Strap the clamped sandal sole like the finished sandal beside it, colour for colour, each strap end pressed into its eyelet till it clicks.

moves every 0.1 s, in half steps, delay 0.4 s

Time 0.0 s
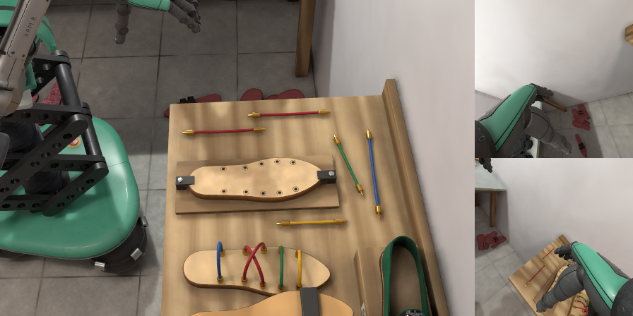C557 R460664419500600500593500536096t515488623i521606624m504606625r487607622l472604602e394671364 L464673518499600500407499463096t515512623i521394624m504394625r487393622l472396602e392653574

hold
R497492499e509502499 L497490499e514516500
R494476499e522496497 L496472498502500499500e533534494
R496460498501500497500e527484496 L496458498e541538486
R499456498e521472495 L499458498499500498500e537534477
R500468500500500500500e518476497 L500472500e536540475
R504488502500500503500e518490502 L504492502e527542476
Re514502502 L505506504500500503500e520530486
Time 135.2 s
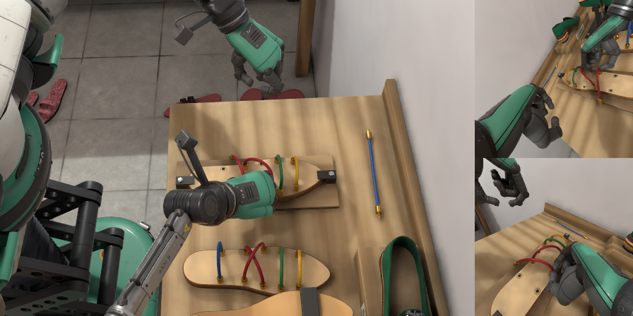C557 R496725376492591540596496528000t518537605i519552607m506545565r490542558l479541553e439666276 L501705421500600500416500554007t517469606i518437608m507457574r490460566l478461560e426670498

R502496498t499494501i498511501m500500506l500499504 L498502496500496500500
R502494500i498511502m500500505r500501503 L494506492502490498500
R506494498t500499500i498510502r500500502 L486514484504478498500
R508492492 L478522474506464496500
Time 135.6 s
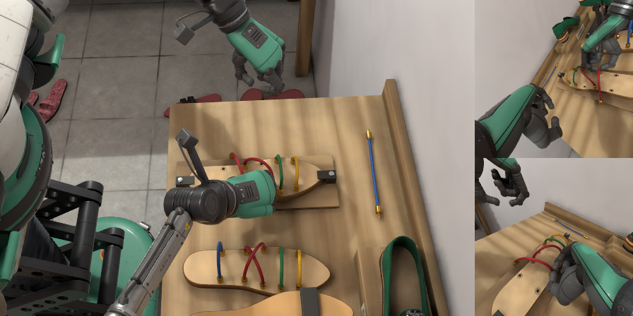C557 R496724376491592539596498528001t518534606i519556606m506543569r490540562l479540558e439665275 L501705421500600500416500554007t517469606i518437608m507457574r490460566l478461560e426670498

R510486484i498507502 L472528466506454494500
R510478476i499505502 L470530462506450492500
R514474472500498500500 L470532460506446492500e544474458
R520476470496496498500 L470532460508446492500
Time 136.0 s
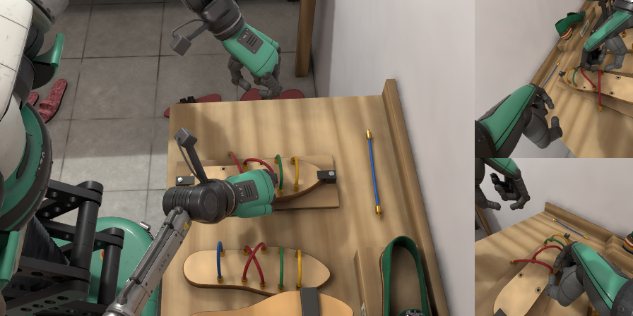C557 R496723376491592539596498528008t517531606i518564607m506543574r490540566l478539559e438665275 L498708418502600503407501538007t517469606i518437608m507457574r490460566l478461560e427669497

R530476470490492496500i500497499 L470530460508446492500
R542474466484486494500i501495499 L470532462506448492500
R556470462480480492500e510488514 L476532466504458492500
R564468458476478490500e514486518 L486536472504470496500
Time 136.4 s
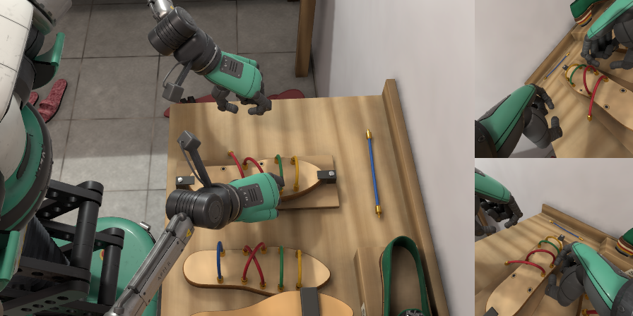C557 R499719371491592538596498529010t518531606i517568609m506543574r490540566l478539559e436665273 L493714411506599509400505507007t517469606i518437608m507457574r490460566l478461560e436665489

R566468456474476488500e518488522 L494532480502482498500
R566466456474476488500e518490522 L498524488
R564468456476476488500e522496524 L500514496
R562468460478478490500e522494526
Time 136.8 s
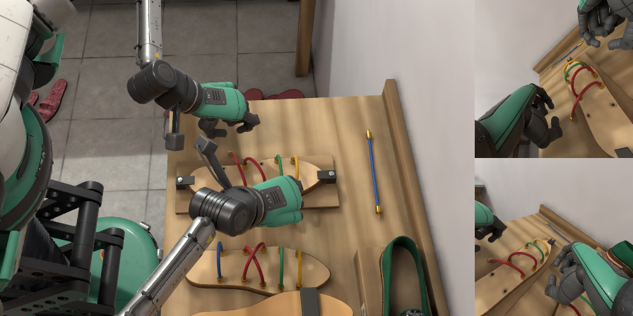C557 R509714363492597525591497541008t518531606i518564608m506543574r490540566l478539559e437663275 L488720404508599514403511478007t517469606i518437608m507457574r490460566l478461560e447663476

R550476468480482492500
R534482476486488492500
R518490486492494494500
hold
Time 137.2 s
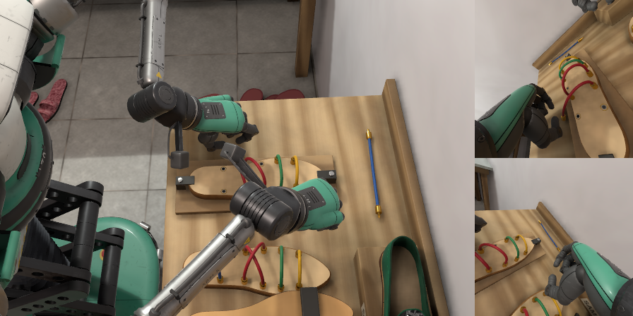C557 R522708353497600507583499555008t518531606i518563608m506543574r490540566l478539559e441661280 L488724403507599515404511474007t517469606i518437608m507457574r490460566l478461560e449664473

hold
R500500500 L500500500
hold
hold
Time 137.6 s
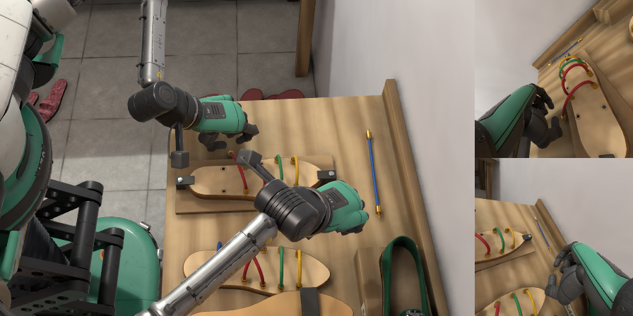C557 R528705349500600500580500560008t518531606i518563608m506543574r490540566l478539559e443661282 L488724403507599515404511475007t517469606i518437608m507457574r490460566l478461560e449664473

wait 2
L496500498506500500500
L494502498514502500500
L494504496522504500500
L494508494524504500500
L496512490518502500500
L500516488
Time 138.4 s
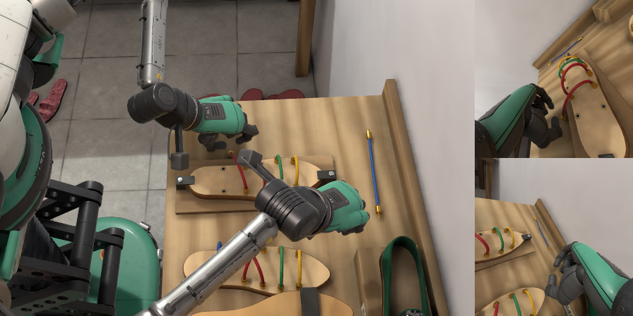C557 R528705349500600500580500560008t518531606i518563608m506543574r490540566l478539559e443661282 L488724403507598519404512476007t517469606i518437608m507457574r490460566l478461560e450664471

L502514490502500500500
L504510492
hold
hold
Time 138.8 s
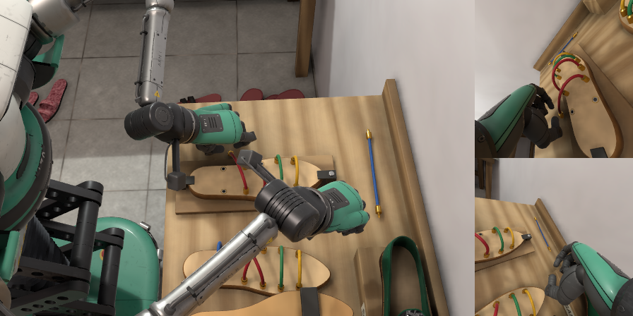C557 R528705349500600500580500560008t518531606i518563608m506543574r490540566l478539559e443661282 L487727401507595531403514479007t517469606i518437608m507457574r490460566l478461560e453663464

hold
hold
hold
Lt501495500i501505500
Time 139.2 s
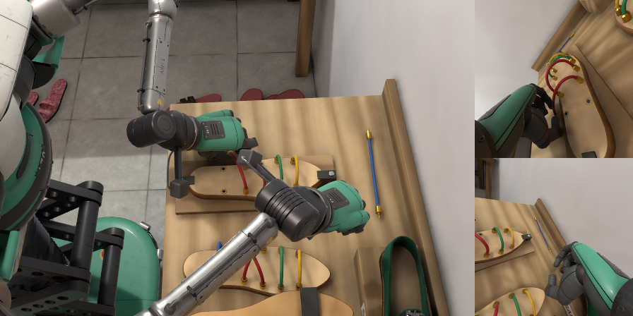C557 R528705349500600500580500560008t518531606i518563608m506543574r490540566l478539559e443661282 L488727400507595531403514479007t517469606i518437608m507457574r490460566l478461560e454664463

hold
Lt500496500i500505500
Li500505500
Li501505500
Lt500499500i501505500
Lt500498500i501505499
Lt500496500i500506499
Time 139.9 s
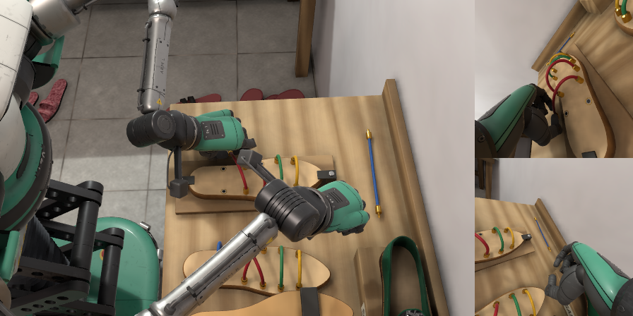C557 R528705349500600500580500560008t518531606i518563608m506543574r490540566l478539559e443661282 L488727400507595531403514479000t518464606i518443608m507457574r490460566l478461560e454664463

Li501506498
Lt500498499i501503498
Lt500497498i501504497
Lt500494496i501507495m500500497r500500497l501500497
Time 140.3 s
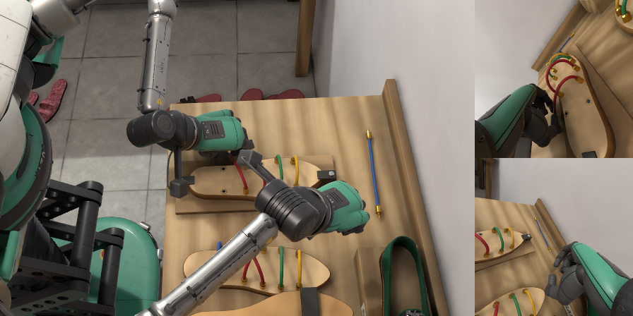C557 R528705349500600500580500560008t518531606i518563608m506543574r490540566l478539559e443661282 L488727400507595531403514479000t518464607i519447609m507457574r490460566l478461560e454664463

Lt500492495i501509494
Lm500500497r500500497
Lt500492496m500500497r500500497l501499497
Li498507495m500500497r500500497
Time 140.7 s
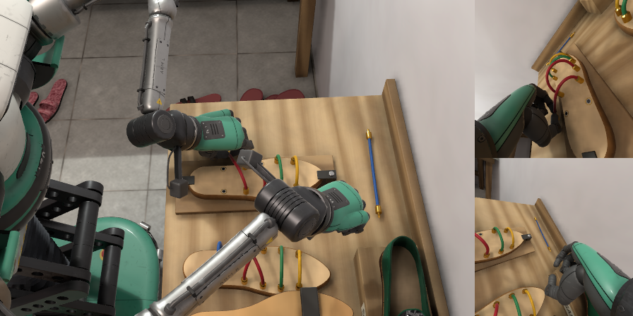C557 R528705349500600500580500560008t518531606i518563608m506543574r490540566l478539559e443661282 L488727400507595531403514479000t518463607i519448608m507457572r490460564l479461558e454664463

Lm500500497r500500497
Lm500500497r500500497l500500498
Lm500500497l500500498
Lm500500497r500499498l500500498
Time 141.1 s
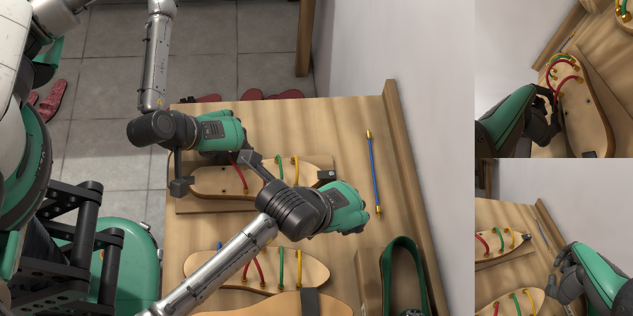C557 R528705349500600500580500560008t518531606i518563608m506543574r490540566l478539559e443661282 L488727400507595531403514479000t518462606i524449608m507457569r490460561l479460555e454664463

L500490500498504500500m500500497r500499498l500499498e494488508
L502480500492510502500m500499498
L506466500486518504500r499499499
L512458500480524506500m500499499l500499499
L520464500476528506500r499498499
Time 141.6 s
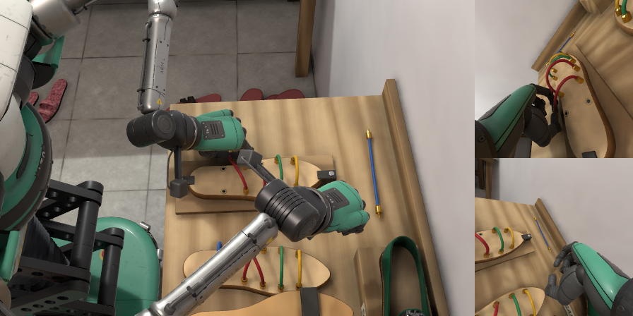C557 R528705349500600500580500560008t518531606i518563608m506543574r490540566l478539559e443661282 L488727400508595530403514480000t518462606i524449608m507457564r491459558l479460552e453663463

L530476498476530506500
L538488496476530506500
R500500500 L542494494474530506500
L538496492474530506500
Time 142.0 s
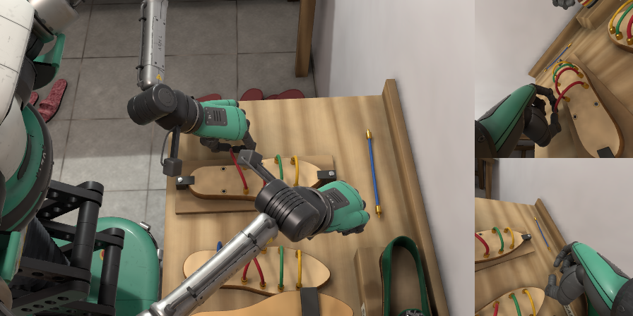C557 R528705349500600500580500560008t518531606i518563608m506543574r490540566l478539559e443661282 L491720400508599515400508495000t518462606i524449608m507455563r490458556l478458551e448663474

L534496492474530506500e478520532
L526498486476528506500
L520502482478524504500
L514506484484518502500
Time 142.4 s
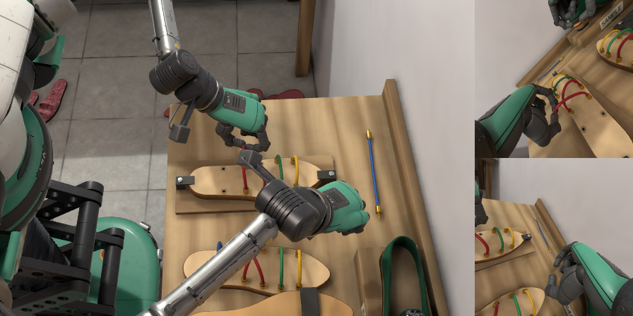C557 R528706349500600500580500560008t518531606i518563608m506543574r490540566l478539559e443661282 L498719398505600499401505513000t518462606i524449608m507455563r490457556l478458551e443668483

L512504490490510502500
L506502496496504500500
hold
hold
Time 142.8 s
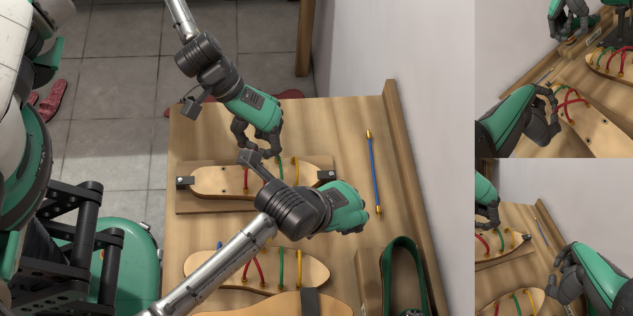C557 R528705349500600500580500560008t518531606i518563608m506543574r490540566l478539559e443661282 L502719394500599484404505529000t518462606i524449608m507455563r490457556l478458551e441672486

hold
hold
hold
hold
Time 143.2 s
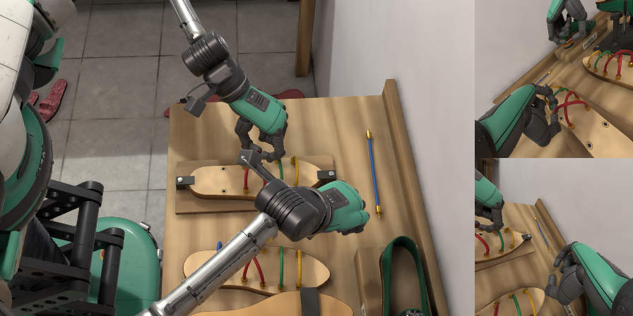C557 R528705349500600500580500560008t518531606i518563608m506543574r490540566l478539559e443661282 L503719394500598482405505531000t518462606i524449608m507455563r490457556l478458551e441672486

L500498500492500506500
L500496500484500512500
L502496500476500516500
L502496500474500518500
L502496500476500518500
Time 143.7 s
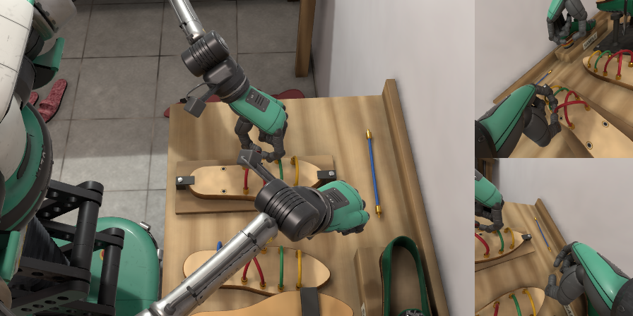C557 R528705349500600500580500560008t518531606i518563608m506543574r490540566l478539559e443661282 L503720394499598481405505531000t518462606i524449608m507455563r490457556l478458551e441672487

L500496500480500516500
L500496500486500510500
hold
hold
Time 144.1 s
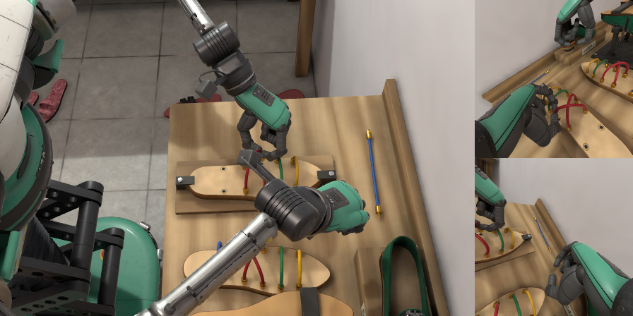C557 R528705350500600500580500560008t518531606i518563608m506543574r490540566l478539559e443661282 L503719393487593465405498530000t518462606i524449608m507455563r490457556l478458551e439676489

hold
hold
hold
hold
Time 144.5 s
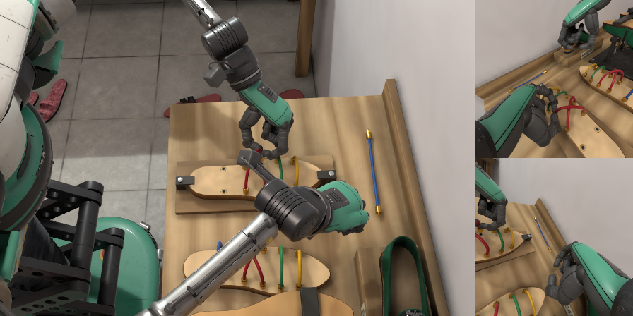C557 R528705349500600500580500560008t518531606i518563608m506543574r490540566l478539559e443661282 L503718393483590459405496530000t518462606i524449608m507455563r490457556l478458551e438677490

L500504500
L500506500
L500508500
L500506500
L498506500
L498506500
L500506500
L500506500
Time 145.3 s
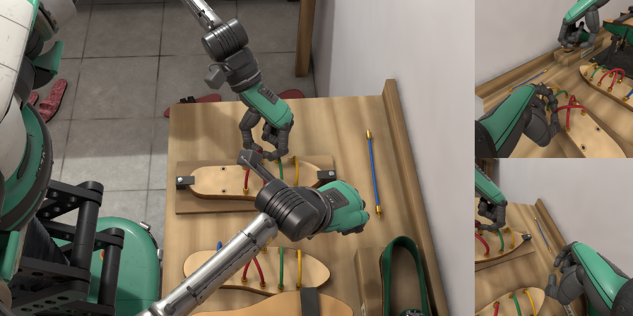C557 R528705349500600500580500560008t518531606i518563608m506543574r490540566l478539559e443661282 L503720393483590459405496530000t518462606i524449608m507455563r490457556l478458551e438678490

hold
hold
hold
hold
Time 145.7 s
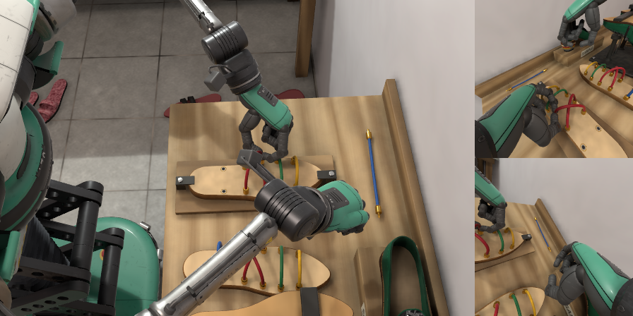C557 R528705349500600500580500560008t518531606i518563608m506543574r490540566l478539559e443661282 L503721393483590459405496530000t518462606i524449608m507455563r490457556l478458551e438678490

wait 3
L500506502
L500512502
L500514502
L498516502
L498516502
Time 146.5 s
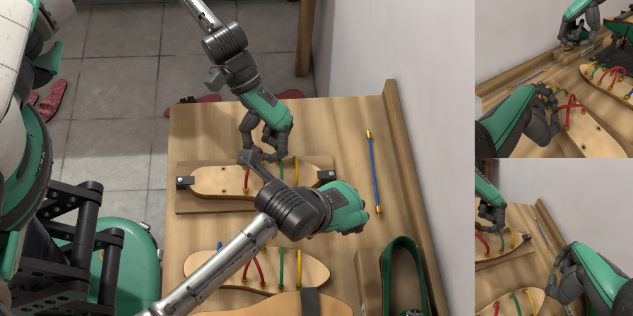C557 R527705349500600500580500560008t518531606i518563608m506543574r490540566l478539559e443661282 L503721393484590459405496530000t518462606i524449608m507455563r490457556l478458551e438678490

L498516500i497506496
L498518500
L498520500i498507496e500498500
L498526502
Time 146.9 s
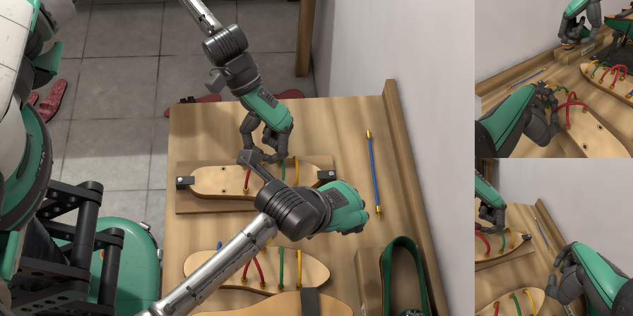C557 R527705349500600500580500560008t518531606i518563608m506543574r490540566l478539559e443661282 L503723393484590459405497530000t518462605i523450608m507455563r490457556l478458551e438679490

L498528502502500502500
L498528502
hold
hold
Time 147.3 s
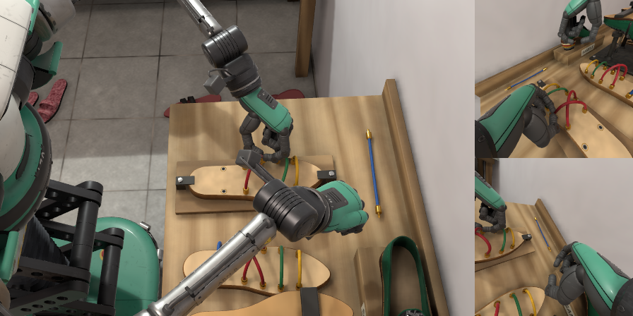C557 R527705349500600500580500560008t518531606i518563608m506543574r490540566l478539559e443661282 L503723393485590459405498531000t516463605i519448607m507455563r490457556l478458551e438679490

hold
hold
hold
hold
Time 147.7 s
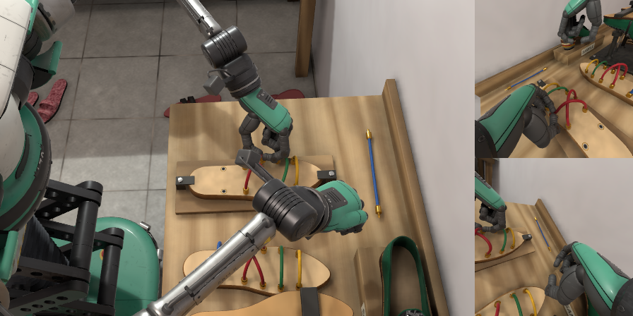C557 R527705349500600500580500560008t518531606i518563608m506543574r490540566l478539559e443661282 L503724393485590459405498531000t516463604i520448606m507455563r490457556l478458551e438679490

hold
hold
hold
hold
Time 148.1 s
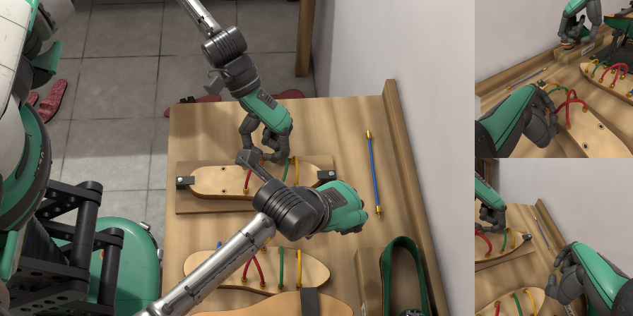C557 R527705349500600500580500560008t518531606i518563608m506543574r490540566l478539559e443661282 L503724393485590459405498531000t516463604i520448606m507455563r490457556l478458551e438679490

hold
hold
L498528500
L498532500
hold
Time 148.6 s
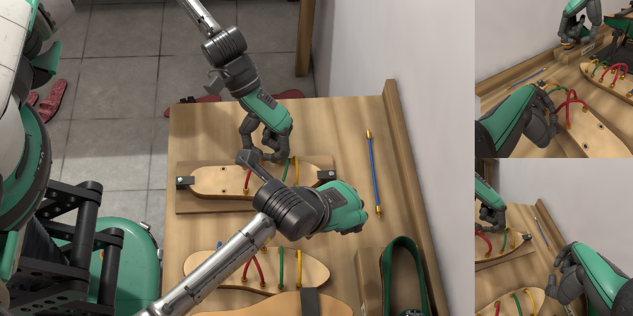C557 R527705349500600500580500560008t518531606i518563608m506543574r490540566l478539559e443661282 L503724393485590459405498531000t517463605i520449606m507455563r490457556l478458551e438679490

hold
hold
hold
hold
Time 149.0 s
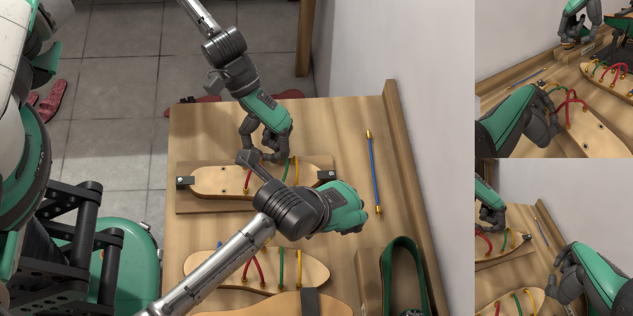C557 R527705349500600500580500560008t518531606i518563608m506543574r490540566l478539559e443661282 L503724393485590459405498531000t517463605i520449605m507455563r490457556l478458551e438679490

L498532502
L498534502
hold
hold
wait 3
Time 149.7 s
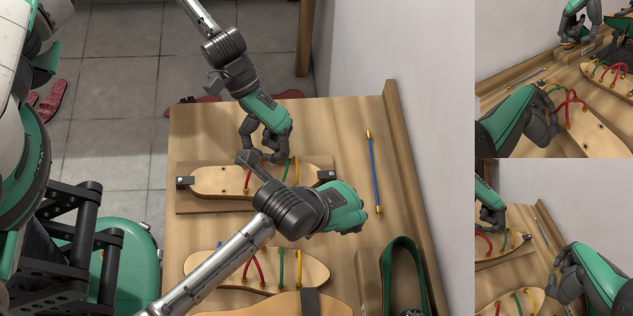C557 R527705349500600500580500560008t518531606i518563608m506543574r490540566l478539559e443661282 L503724393485590459405499531000t518463604i520449605m507455563r490457556l478458551e438679490

L498538500
L498540500
hold
L500534504
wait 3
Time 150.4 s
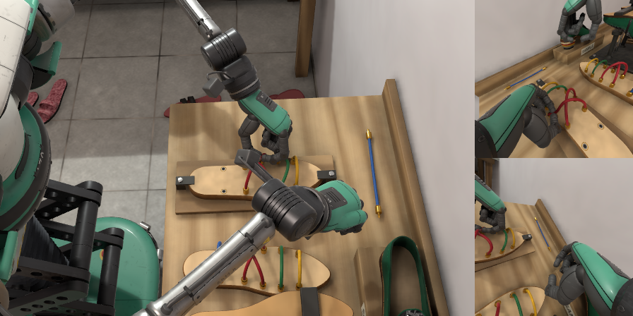C557 R527705349500600500580499560008t518531606i518563608m506543574r490540566l478539559e443661282 L503725393485590459405499531000t518463604i520450605m507455563r490457556l478458551e438679490

hold
hold
hold
hold
